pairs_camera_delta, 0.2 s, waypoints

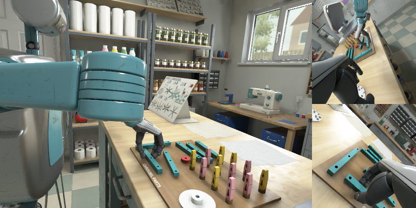R -27 173 635, -5 98 19, 92 -3 40, 23, tips 15 28 125, 21 66 125, 4 66 126. L -174 35 886, -5 98 19, -72 -17 68, 36, tips 15 -12 112, 15 -82 113, 6 -44 74. Base. Camera 316, 5 -98 -19

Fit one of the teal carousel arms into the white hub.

R: position x=+0 y=+0 z=+0 grip=-16 thumb thumb_x=+1 thumb_y=+11 thumb_z=+0 index index_x=+1 index_y=-6 index_z=+0 middle middle_x=+0 middle_y=-7 middle_z=+1 | L: position x=+0 y=+0 z=+0 thumb thumb_x=+0 thumb_y=+0 thumb_z=+1 index index_x=+0 index_y=+0 index_z=+0 middle middle_x=+0 middle_y=+0 middle_z=+0
